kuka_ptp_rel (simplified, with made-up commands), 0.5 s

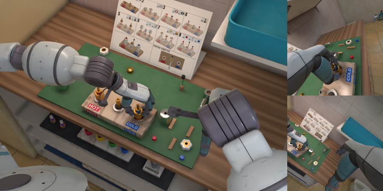R joints 145 47 -70 119 90 -88 48, 627 -79 364, 0 0 -100, 90 44 0, 119, tips 21 -14 152, 30 130 154, 6 130 155. L joints 125 74 -86 130 75 -59 28, 630 235 80, 0 0 -100, -85 53 0, 26, tips 22 -35 153, 35 -81 154, 9 -81 153. Torso joints 277. Base. Camera 236 -276 1043, 38 46 -80, 76 -65 -1

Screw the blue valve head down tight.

L: PTP_REL {A1 -1.54, A2 -3.74, A3 1.75, A4 -11.95, A5 32.48, A6 -3.40, A7 -56.77}
L: GRIP(10.8)
